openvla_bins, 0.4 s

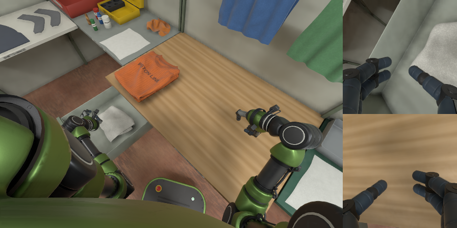R 306 41 641, 2 15 99, 66 74 -13, 39, tips 0 -28 145, 12 27 146, -12 28 147. L -469 7 905, -36 -37 86, 73 46 50, 26, tips 0 22 145, 12 -21 147, -12 -21 147. Base. Head 15 60. Camera 1557, 0 -50 -87

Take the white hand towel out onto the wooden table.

128 128 128 128 128 128 79 128 128 128 128 128 128 128 128 128 127 127 137 124 146 73 53 128 128 128 128 128 128 128 128 128 128 128 128 128 128
